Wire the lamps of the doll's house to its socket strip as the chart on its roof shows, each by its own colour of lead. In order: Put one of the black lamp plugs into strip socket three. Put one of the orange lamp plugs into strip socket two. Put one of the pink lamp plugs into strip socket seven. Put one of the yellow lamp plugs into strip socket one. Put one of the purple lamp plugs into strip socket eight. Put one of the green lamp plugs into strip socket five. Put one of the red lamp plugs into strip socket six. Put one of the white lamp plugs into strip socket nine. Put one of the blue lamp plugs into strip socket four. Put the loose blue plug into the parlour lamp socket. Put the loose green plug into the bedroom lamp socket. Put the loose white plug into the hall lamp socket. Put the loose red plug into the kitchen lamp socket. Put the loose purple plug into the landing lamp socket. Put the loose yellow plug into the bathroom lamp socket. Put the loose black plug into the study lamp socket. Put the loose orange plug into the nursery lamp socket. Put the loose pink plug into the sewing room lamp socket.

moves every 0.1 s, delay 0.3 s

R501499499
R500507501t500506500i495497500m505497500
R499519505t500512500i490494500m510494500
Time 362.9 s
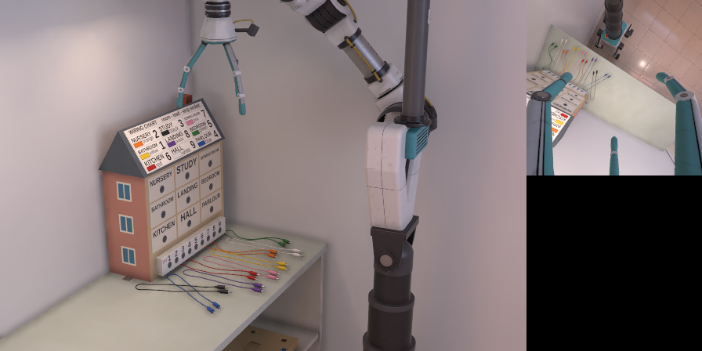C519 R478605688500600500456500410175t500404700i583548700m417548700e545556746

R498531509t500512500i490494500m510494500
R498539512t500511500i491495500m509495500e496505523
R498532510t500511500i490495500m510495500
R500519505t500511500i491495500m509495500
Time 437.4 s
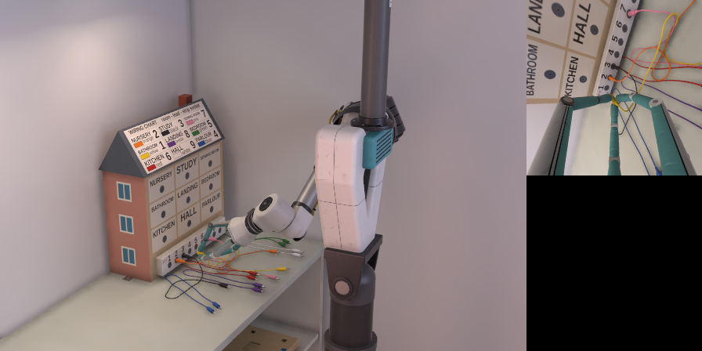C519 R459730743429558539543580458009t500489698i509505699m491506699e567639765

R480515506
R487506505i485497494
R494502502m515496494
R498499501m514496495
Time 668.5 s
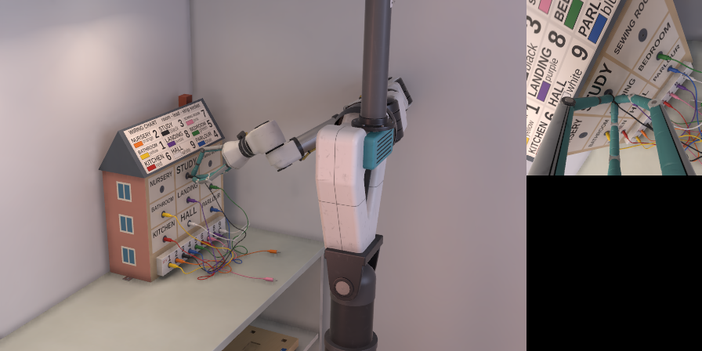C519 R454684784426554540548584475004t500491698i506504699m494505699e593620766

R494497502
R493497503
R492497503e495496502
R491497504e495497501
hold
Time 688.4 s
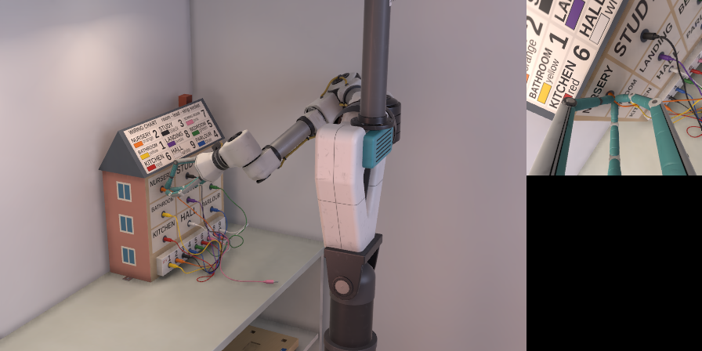C519 R437684755427555540548584474003t500493698i507504699m494505699e565618769

hold
hold
hold
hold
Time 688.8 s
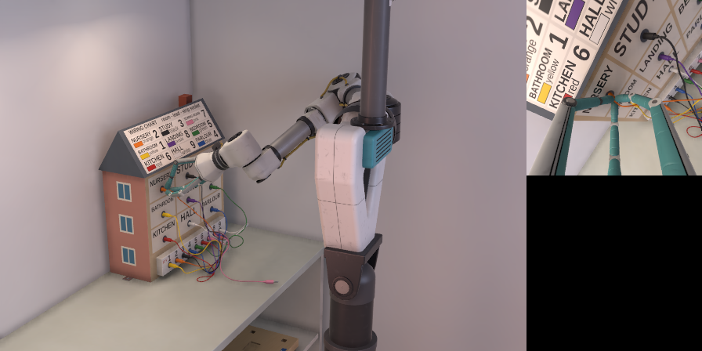C519 R437684755427555540548584474003t500493698i507504699m494504699e565618769

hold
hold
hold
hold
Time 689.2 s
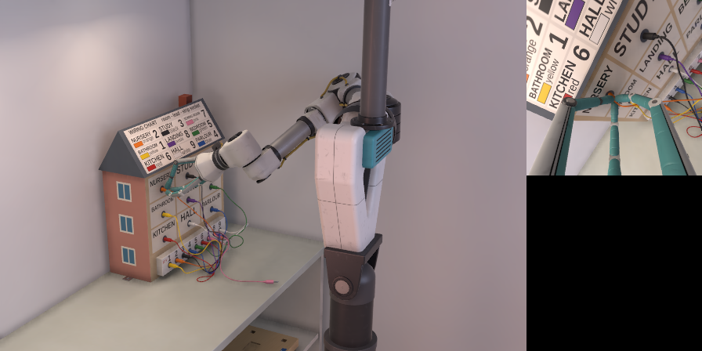C519 R437684755427555540548584474003t500493698i507504699m494504699e565618769

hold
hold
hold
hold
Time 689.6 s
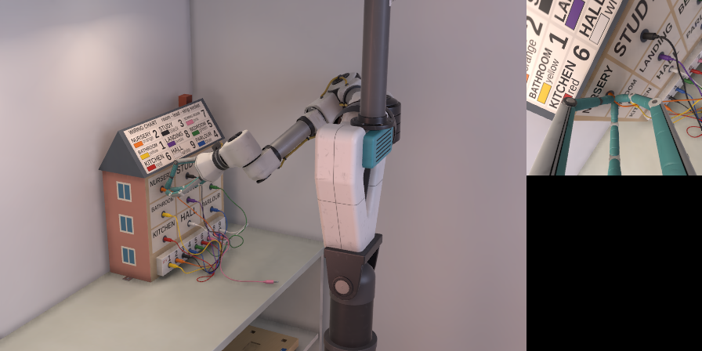C519 R437684755427555540548584474002t500493698i507504699m494504699e565618769

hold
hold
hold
Rt500511496i482490492m518489491
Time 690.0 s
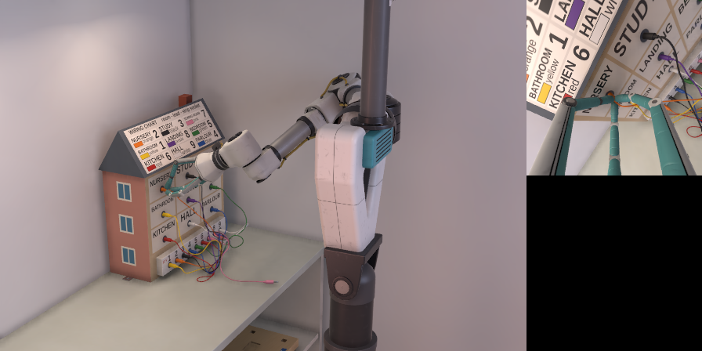C519 R437684755427555540548584474002t500493698i507504699m494504699e565618769

Rt500503499i492496496m508495496
Rt500494501i503502500m497501499
Rt500492502i506504501m493503501
Rt500492502i507504501m492504501
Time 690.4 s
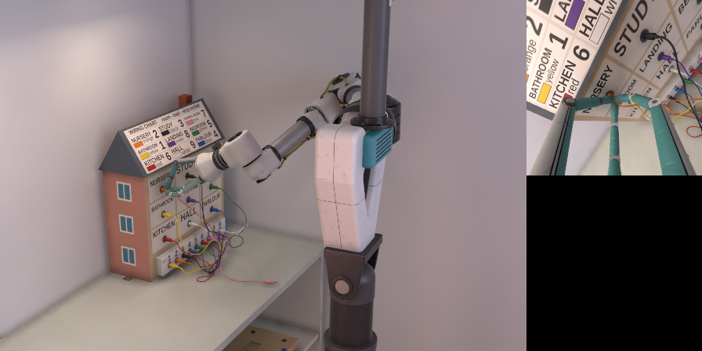C519 R437684755427555540548584474003t500493698i507504699m494504699e565618769

Rm493503501
Rt500499500i502501500m498501500
hold
R505498495i499499500
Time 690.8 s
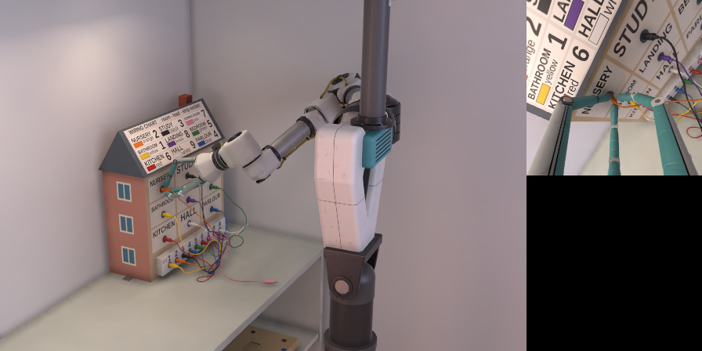C519 R437684756427555541548584474017t500485700i513507699m488507700e565618769

R512497492
R524498487m501500500
R537502483499500500500
R544508480494504500500
